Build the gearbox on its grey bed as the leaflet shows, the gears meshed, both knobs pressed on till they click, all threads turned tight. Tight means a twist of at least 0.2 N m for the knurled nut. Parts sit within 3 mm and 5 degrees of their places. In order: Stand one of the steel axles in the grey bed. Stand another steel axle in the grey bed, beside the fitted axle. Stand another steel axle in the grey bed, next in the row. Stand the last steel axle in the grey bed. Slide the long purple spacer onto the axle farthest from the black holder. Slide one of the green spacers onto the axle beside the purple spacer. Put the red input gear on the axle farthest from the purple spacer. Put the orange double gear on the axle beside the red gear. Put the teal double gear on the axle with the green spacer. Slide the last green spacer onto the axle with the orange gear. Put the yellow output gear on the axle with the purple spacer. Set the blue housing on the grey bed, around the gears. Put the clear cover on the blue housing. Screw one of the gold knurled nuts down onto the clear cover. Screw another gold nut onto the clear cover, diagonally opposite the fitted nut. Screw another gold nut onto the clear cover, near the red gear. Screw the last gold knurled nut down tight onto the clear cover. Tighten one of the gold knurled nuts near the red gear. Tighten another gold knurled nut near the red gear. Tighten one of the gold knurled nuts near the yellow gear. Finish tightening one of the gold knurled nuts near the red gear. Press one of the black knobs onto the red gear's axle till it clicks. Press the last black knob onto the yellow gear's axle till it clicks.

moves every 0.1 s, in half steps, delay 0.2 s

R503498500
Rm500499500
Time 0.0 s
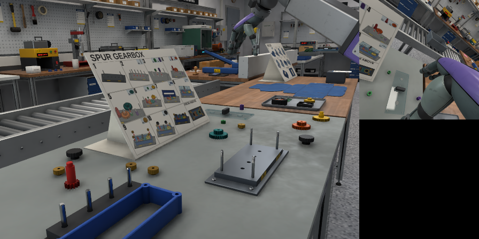C514 R555508519500600500439500580093t515490622i521603619m504605623r487605619l472601598e587470481

Ri498500500m500485501r500493502l500498501
R501498499i496500500m500461494r500464501l501481507
Ri495500500m501442477r501442485l504457503
Rm502448466r503439464l509440482
Rm502470470r504461461l509451468
Ri499500500r503483472l507474470
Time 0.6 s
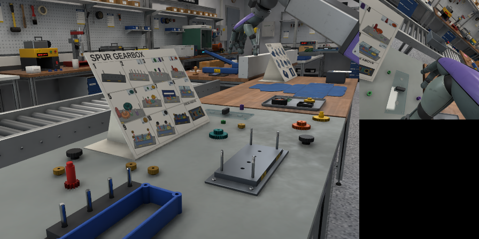C514 R555508519500600500440500580075t515490622i517603619m505556611r487559615l474571605e587470481

Rm501497493l503492483
Rr500499494
R499502483500496500500t500504500i500497501r500500497
R496510458500490500500t500508500i500494502l501500499
R492516432500482500500t500510500i500491503
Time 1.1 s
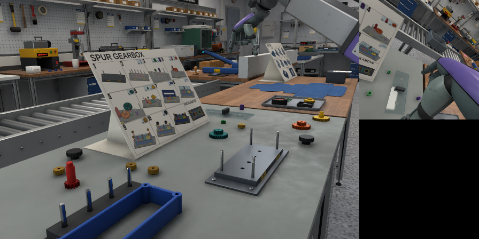C514 R555508519500600500439500579065t515490622i516603619m506536587r491531579l481532572e587470481

R489522413500472500500t500511500i499490503
R487524406500468500500t500511500i499489502
R489524410499466501500t500511500i500489502
R489524413497464500500t500510500i500489501
R489522415497464500500t500507500i500490501
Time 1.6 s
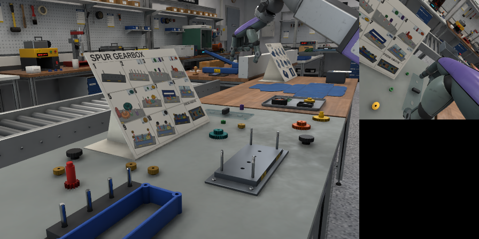C514 R552514499500600501424500565042t515505622i515589622m507536587r491532578l482532571e588475467

R489520418499464501500t500506500i500490500
R491522420499464501500t500504500i500489500
R489522421499464499500t500505500i500493500
R489520421499464499500t500506500i500493500
R489520421497464500500t500508500i500493500
